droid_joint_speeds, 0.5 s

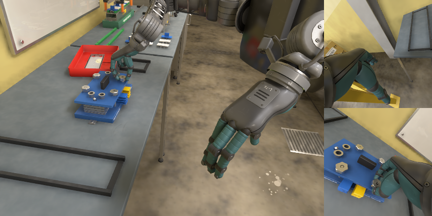R joints 84 80 -92 132 48 -90 100, 447 -368 90, -1 2 -100, 69 -72 -1, 21, tips 14 27 124, 23 63 125, 6 62 125, -11 43 56. L joints 59 57 -40 126 58 -98 52, 496 234 229, 0 0 -100, -100 0 0, 96, tips 15 12 123, 21 -106 124, 4 -106 125, -12 -107 122. Torso joints 261. Base. Camera 792 433 533, -46 -69 -56, -85 53 5

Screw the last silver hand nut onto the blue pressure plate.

[-0.10, -0.39, 0.15, -0.34, 0.35, -0.69, 1.04, 0.92, -0.010, -0.053, 0.018, 0.005, 0.033, 0.012, 0.000, 0.020, 0.008, 0.000, 0.000, 0.000, 0.00, 0.00, 0.00, 0.00, 0.00, 0.00, 0.00, 0.00, 0.000, 0.000, 0.000, 0.000, 0.000, 0.000, 0.000, 0.000, 0.000, 0.000, 0.000, 0.000, 0.000, 0.000, 0.000, 0.000]
